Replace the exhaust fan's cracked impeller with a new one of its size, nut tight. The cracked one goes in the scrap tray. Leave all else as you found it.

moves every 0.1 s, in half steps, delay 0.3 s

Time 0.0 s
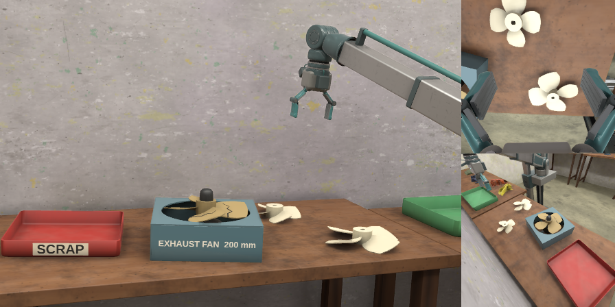C510 R559560747492600504593506536096e578512727

hold
B505500500
B517500500
B532500501
B546499501
B555499502
B558499502
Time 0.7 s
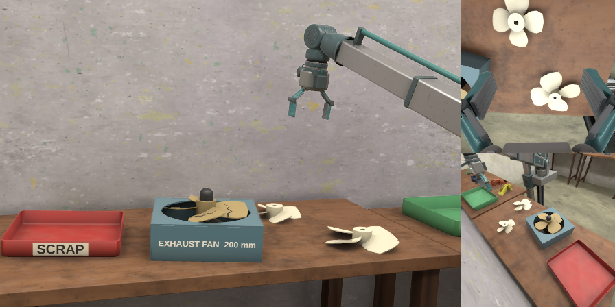C510 R555560746491600504593507536096e576512726

B554499501
B544499501
B531500501
B515500500
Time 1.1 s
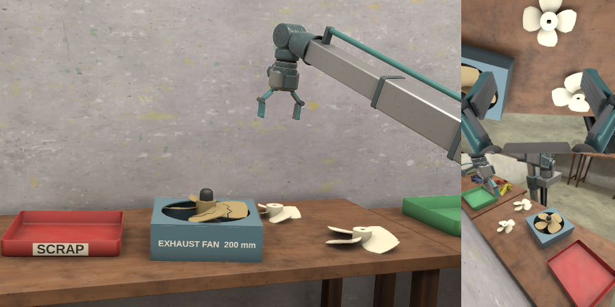C510 R529560736492600504593506536096e549512716

hold
hold
hold
hold
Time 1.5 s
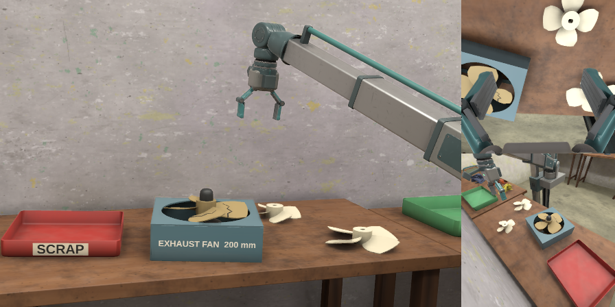C510 R521560733492600504593506536096e541512712

hold
hold
hold
hold
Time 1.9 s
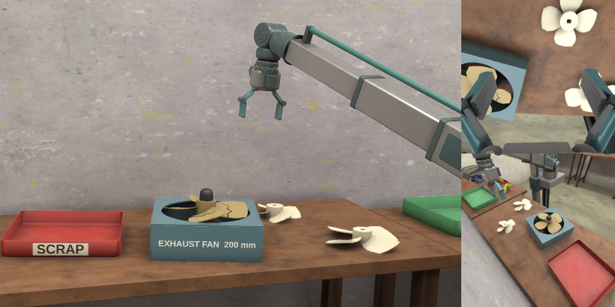C510 R522560733492600504593506536096e542512713

hold
R497502481501506502500
R493506459502514506500
R488510425505524511500
R486514403505532516500
R482518386505536518500
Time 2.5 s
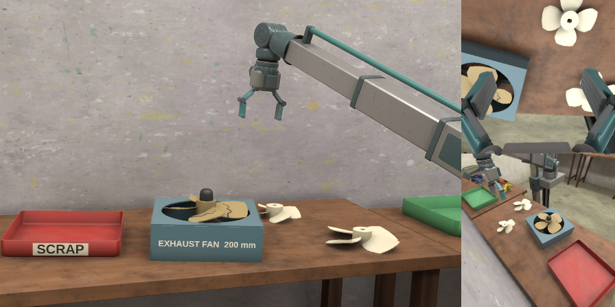C510 R522560731491599504594507534096e542512710

R481518380503538519500
R480518378503538519500
R479518376501540521500
R479518376501538521500
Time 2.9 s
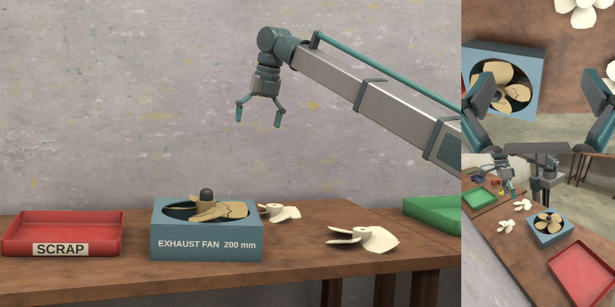C510 R519563716484598509597515518096e544515696

R480518378499538522500
R480518378498538523500
R480516378498538523500
R481516380496536524500
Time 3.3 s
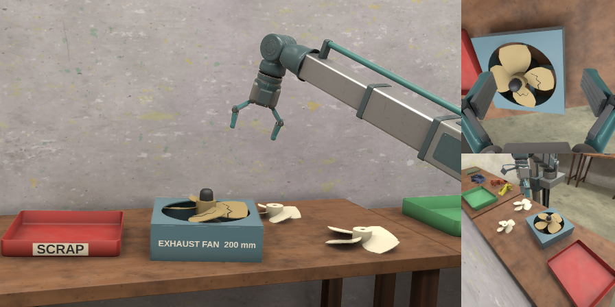C510 R515566692474595516596527493096e548521668

R482516386498534523500
R485514405497528521500
R487510428498522515500
R492506458
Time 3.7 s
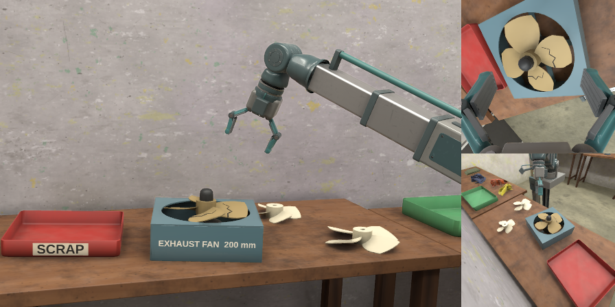C510 R512569672465591521587540472096e551526646

R497502481498506504500
hold
R500500500
hold
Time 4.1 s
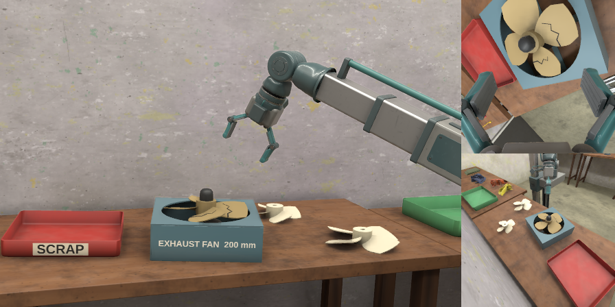C510 R510570662462589524582545464096e552528636

hold
R487514506496504493495
R473528510490508488486
R453544515483512480500
R442556520478516476482
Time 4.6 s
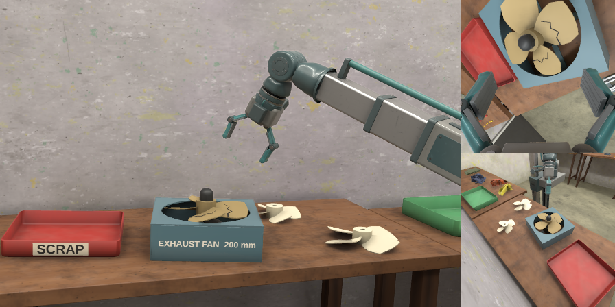C510 R510570662461589524581545463096e552528636

R437562523476518473500
R435564524475520471489
R434564523475520468500
R436562522476520470492
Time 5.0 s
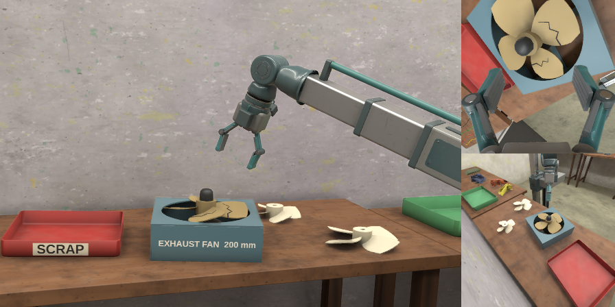C510 R503578665473595517582532453074e536532644

R443552519480516472500
R456542516486514478500
R473524510491508486500
hold
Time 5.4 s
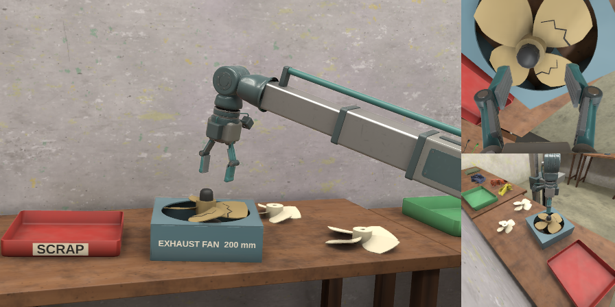C510 R493587668490599506580512442061e520537652

hold
hold
R500502500500544500500
R500504500500588500500
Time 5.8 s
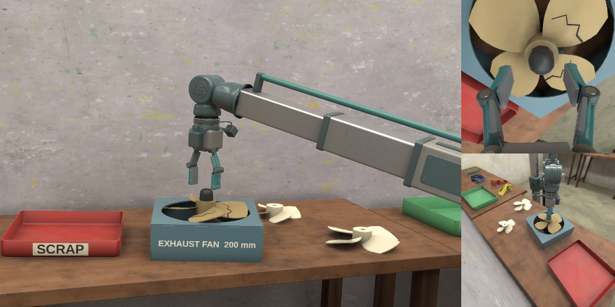C510 R487593671500600500577500436061e508541658

R500506500500622500500
R502504499500632500500
R502504499500634500500
R502504499500636500500
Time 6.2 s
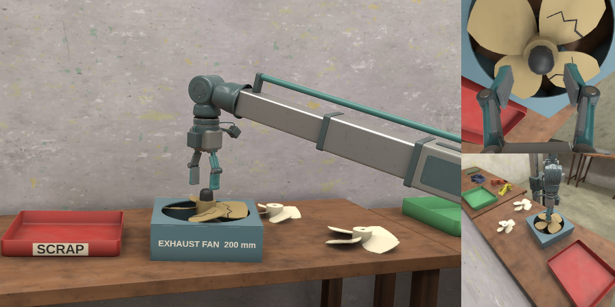C510 R487593670500600500563500422061e508541658

R501506502500636500500
R501506502500636500500
R501506502500636500500
R502506499500636500500
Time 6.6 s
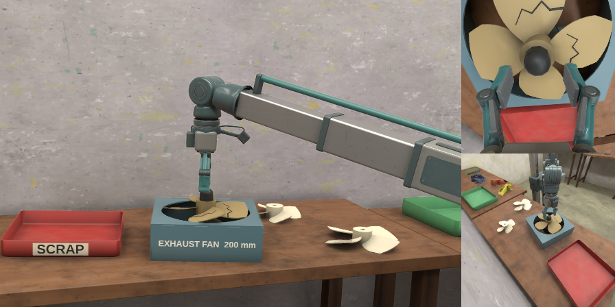C510 R488594670500600500480500402061e508542658

R502506499500636500500
R502506499500636500500
R502506499500636500500
R500506500500636500500
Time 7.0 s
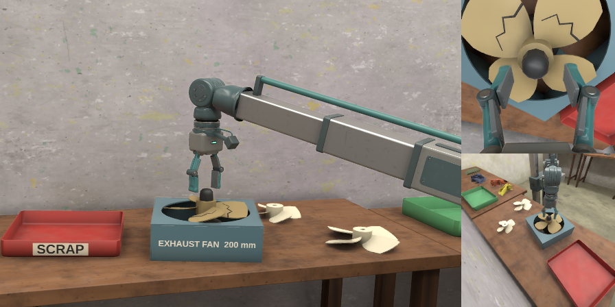C510 R488595671500600500422500437061e509543658

R501506502500636500500
R501506502500636500500
R503504501500636500500
R502504499500634500500
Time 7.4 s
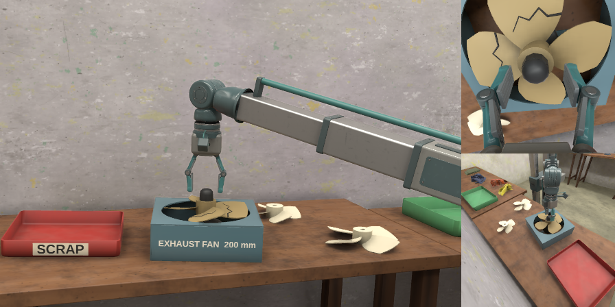C510 R488596670500600500401500512061e509544658

R502504499500634500500
R502506499500636500500
R502506499500636500500
R502506499500628500489
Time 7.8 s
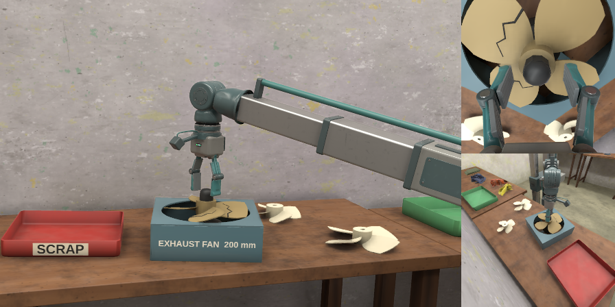C510 R488597670500600500439500579061e509544658

R503510501500592500500
R503512501
R503510501
hold
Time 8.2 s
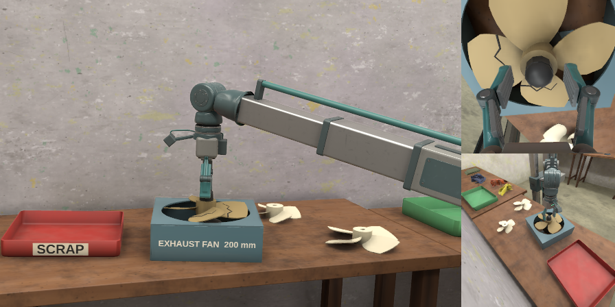C510 R488598670500600500512500599061e509545658

hold
R500500500500500500460
R500500500500500500460
R500500500500500500460
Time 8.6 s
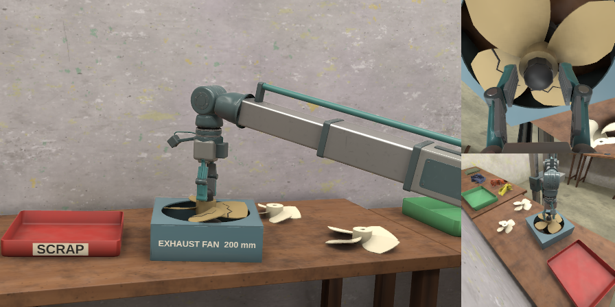C510 R489599670500600500533500594050e510547658

R500500500500500500466
hold
hold
hold
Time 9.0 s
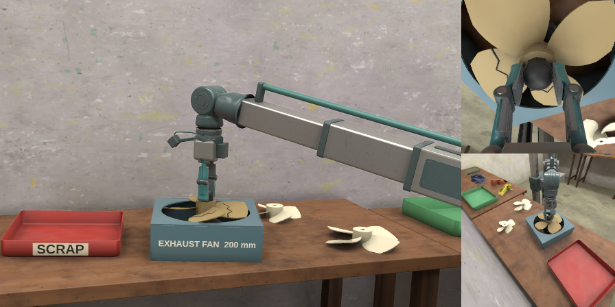C510 R489599671500600500533500594034e510547658

hold
R500500500500454500500
R500500500500408500500
R500500500500370500500
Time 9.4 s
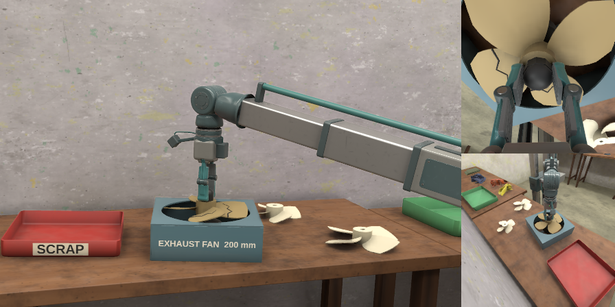C510 R489599671500600500533500594034e510547658

R500500500500360500500
R500500500500358500500
R499500498500356500500
R499500498500356500500
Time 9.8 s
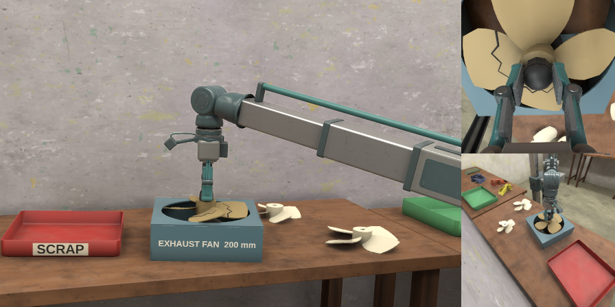C510 R489599671500600500473500596034e510547658

R499500498500356500500
R499500498500356500500
R502500499500356500500
R502500499500356500500
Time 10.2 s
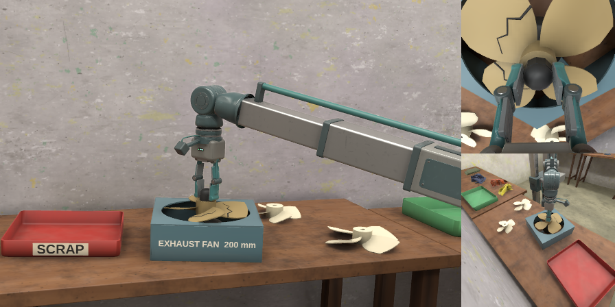C510 R489599671500600500415500553034e510547658

R502500499500358500500
R501502497500358500500
R501502497500358500500
R502502499500356500500
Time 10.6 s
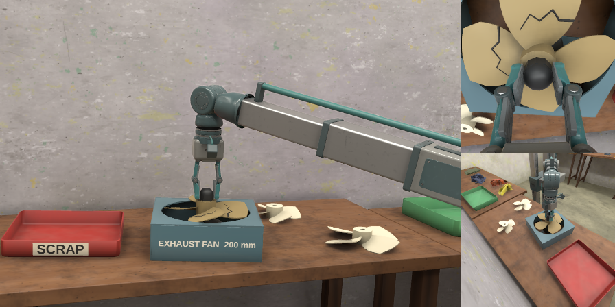C510 R489599671500600500404500473034e510547658

R502502499500356500500
R502502499500356500500
R502502499500356500500
R502502499500356500500
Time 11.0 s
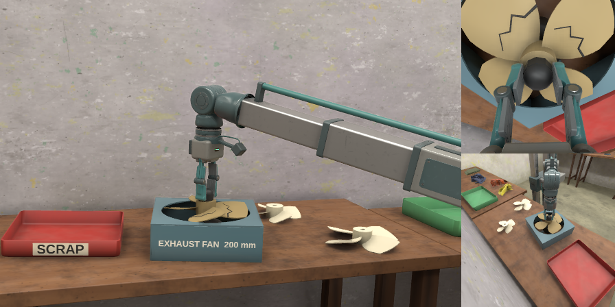C510 R489599671500600500455500411034e510547658

R502502499500358500500
R502502499500358500500
R502502499500358500500
R502502499500356500500
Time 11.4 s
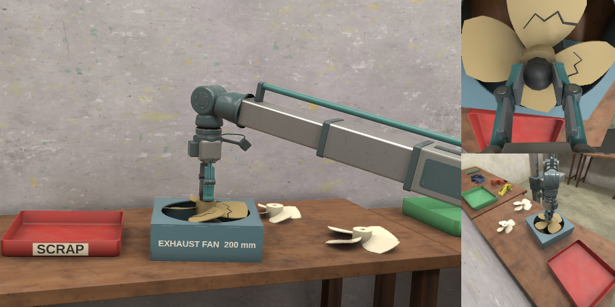C510 R489599671500600500537500407034e510547658

R500502500500356500500
R500502500500356500500
R500502500500356500500
R500502500500356500500
